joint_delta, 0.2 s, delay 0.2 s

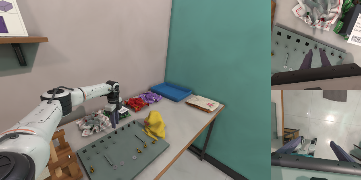R joints 135 32 -106 93 -52 98 -122, 416 -145 416, 0 0 -100, 0 -100 0, 128. L joints 73 69 -80 52 -91 81 103, 454 629 91, 0 0 -100, 87 50 0, 30. Torso joints 389. Base. Head 49 24. Camera 131 69 612, 60 69 -41, 75 -66 0

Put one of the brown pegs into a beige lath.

L463481498471513461488500
